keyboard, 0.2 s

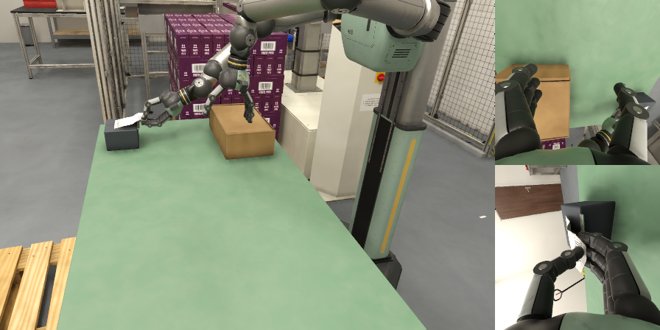R -353 491 1228, -87 43 -25, 41 90 10, 0, tips 0 1 140, 23 10 147, 0 13 148, -23 10 147. L -44 408 1079, -16 99 -5, -95 -17 -26, 120, tips 0 69 145, 23 -68 146, 0 -68 147, -23 -67 146. Base. Camera 587, 2 48 88, 100 -4 0

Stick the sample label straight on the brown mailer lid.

R> r10
